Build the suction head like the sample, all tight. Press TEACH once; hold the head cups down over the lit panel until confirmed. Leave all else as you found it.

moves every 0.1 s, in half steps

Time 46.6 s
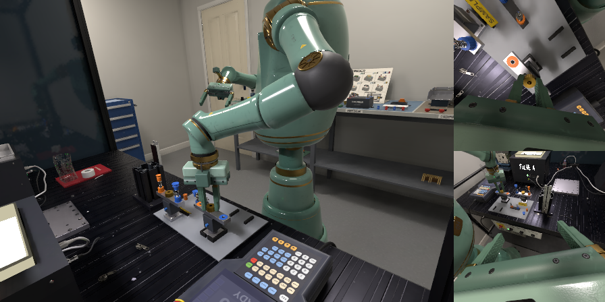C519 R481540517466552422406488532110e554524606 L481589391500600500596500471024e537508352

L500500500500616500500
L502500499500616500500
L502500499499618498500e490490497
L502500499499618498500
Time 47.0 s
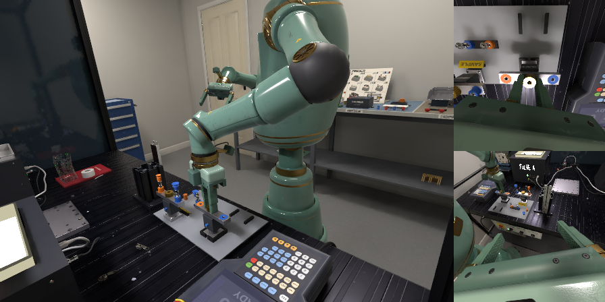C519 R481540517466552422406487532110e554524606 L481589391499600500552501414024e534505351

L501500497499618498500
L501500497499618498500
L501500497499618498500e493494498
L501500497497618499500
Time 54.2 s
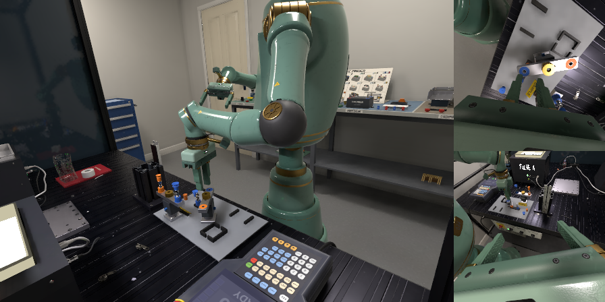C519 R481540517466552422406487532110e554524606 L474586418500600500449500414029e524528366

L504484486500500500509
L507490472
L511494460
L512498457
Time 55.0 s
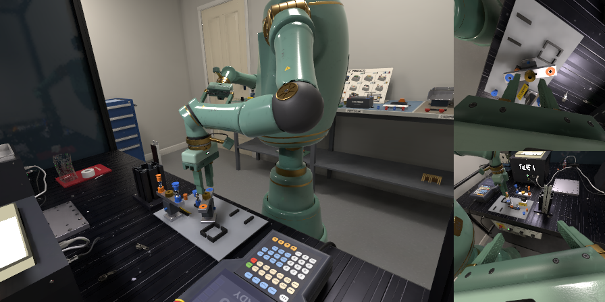C519 R481540517466552422406487532110e554524606 L477583408500600500449500414038e529519359

hold
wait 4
L503502501
hold
L502500499
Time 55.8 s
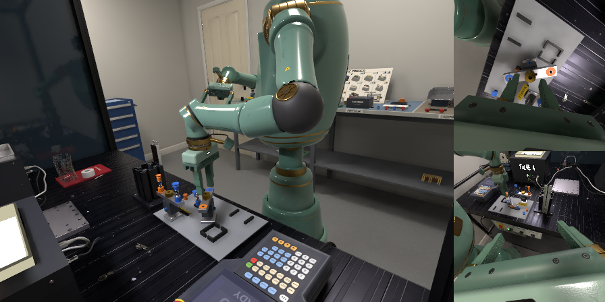C519 R481540517466552422406487532110e554524606 L477583408500600500449500414041e529520359

hold
hold
L500512500
L500524500
L500530500
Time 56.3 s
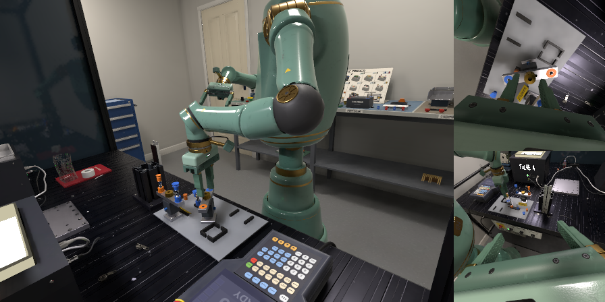C519 R481540517466552422406487532110e554524606 L477586408500600500449500414041e529521359

L500524500
L502514499
hold
hold
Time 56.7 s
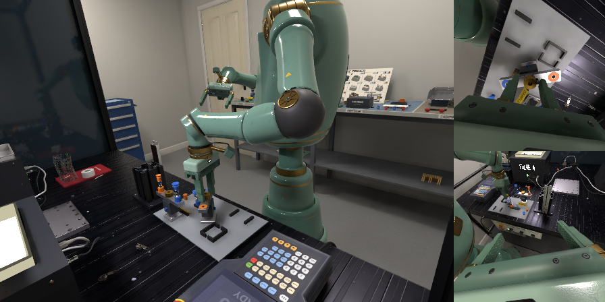C519 R481540517466552422406487532110e554524606 L477589408500600500449500414041e530523361

L498498501500500500460
hold
L500500500
hold
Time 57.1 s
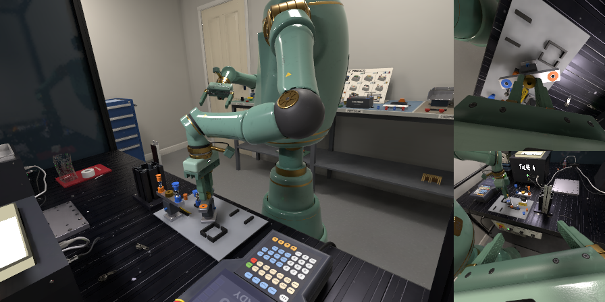C519 R481540517466552422406487532110e554524606 L477589408500600500449500414023e530523361

hold
hold
L500482500
L500466500500504500500
L499464498501524502500
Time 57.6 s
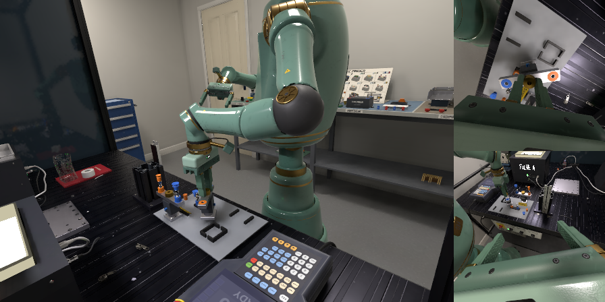C519 R481540517466552422406488532110e554524606 L477586408500600500449500414023e529521359

L502474493500548500500
L505480483500574500500e501476485
L506482475500592500500
L509488471500602500500
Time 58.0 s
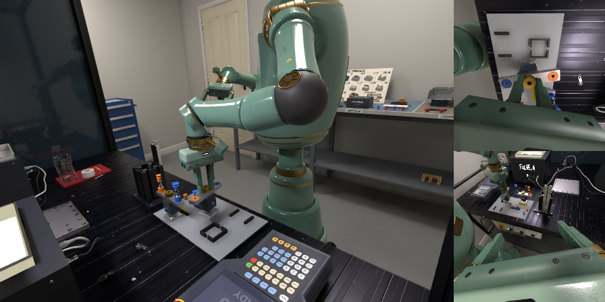C519 R481540517466552422406488532110e554524606 L477582405500600500414500448023e529515356

L508490468500606500500
L509494467500606500500
L509494467498606501500e505458483
L509498467498606501500
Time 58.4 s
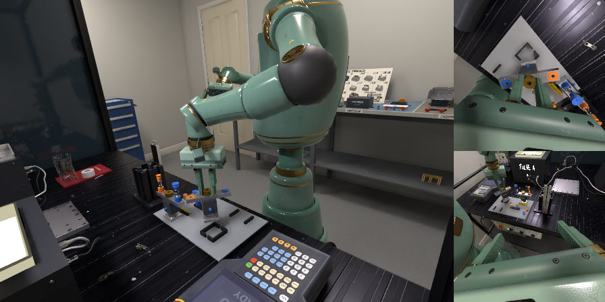C519 R481540517466552422406487532110e554524606 L479581398500600500405500531023e530505351

L508500468500606500500
L508504469500604500500
L507508472500596500500
L504510482500574500500e503490497
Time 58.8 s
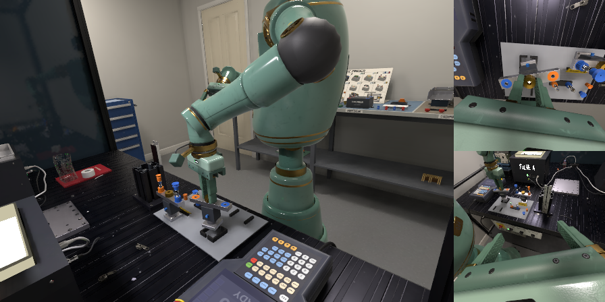C519 R481540517466552422406488532110e554524606 L481582392500600500442500582023e530496348

L504510492500550500500e507508502
L502506499498526501500e503510503
L500502500
L500498500500502500500
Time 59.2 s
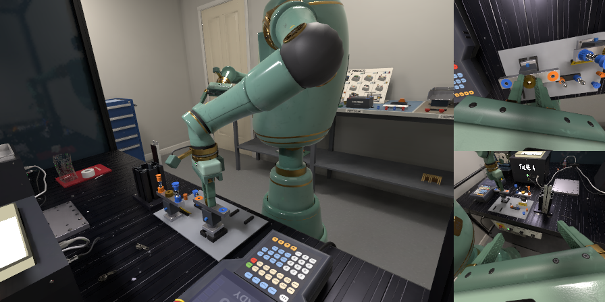C519 R481540517466552422406487532110e554524606 L481584391500600500463500593023e531498349

hold
hold
hold
L498498501500500494500
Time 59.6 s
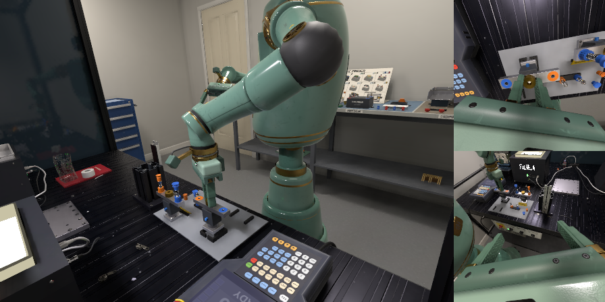C519 R481540517466552422406488532110e554524606 L481584391500600500463500593023e531498349

L494498500500500487500
L487496500502502480500
L485496501500502477500
L486498503501502478500
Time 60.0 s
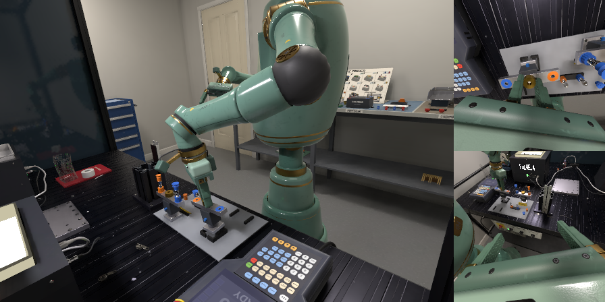C519 R481540517466553422406487532110e554524606 L479584391515599500465506593023e528505352

L491500503500502483500
L496506501
L498510501
L500508500500500500500
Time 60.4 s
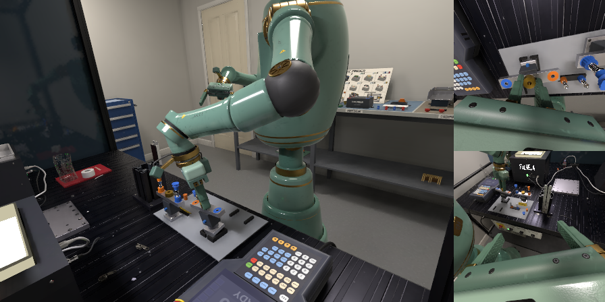C519 R481540517466552422406487532110e554524606 L478586391521598500466507594023e525510354

hold
hold
hold
L498498501501500502500
L496498501500500506500
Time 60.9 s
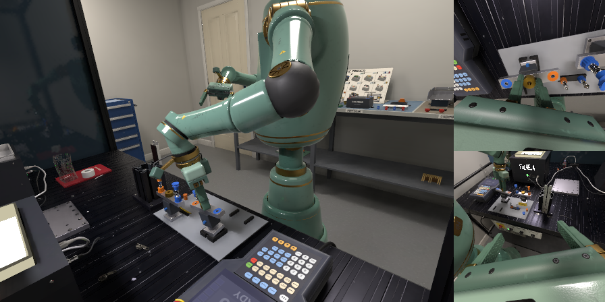C519 R481540517466552422406488532110e554524606 L477586391520598500466507594023e525511355

L500500500499500509500
L506500500500500511500
L508502499500500513500
L509502501500500513500
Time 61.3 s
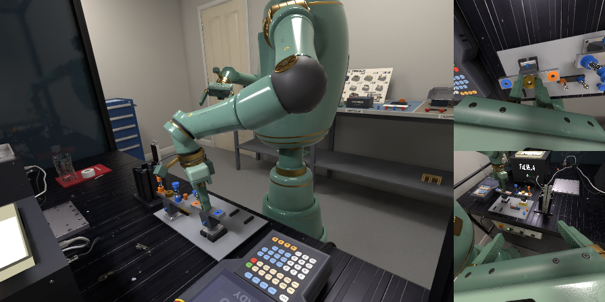C519 R481540517466552422406488532110e554524606 L478587391514599500466505594023e528508353

L509502501500500513500
L508500499500500513500
L509500501500500511500
L509500501500500511500
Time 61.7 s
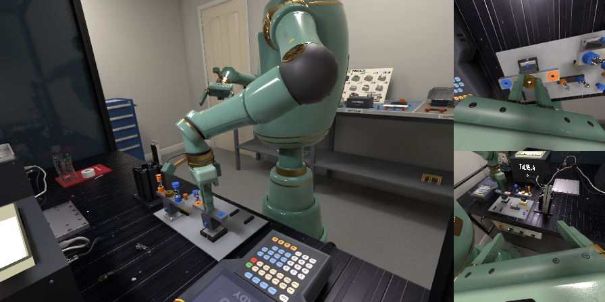C519 R481540517466552422406488532110e554524606 L480588391504600500465501594023e531504351

L509504501
L506506500
hold
L504500499502500499500
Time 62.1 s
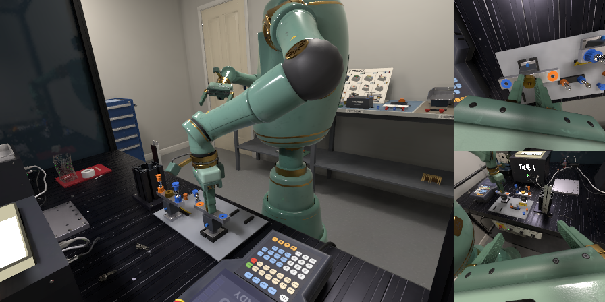C519 R481540517466552422406488532110e554524606 L481589391500600500466500594023e532503350

hold
hold
L502498499499540498500e501506502
L502498499499582498500
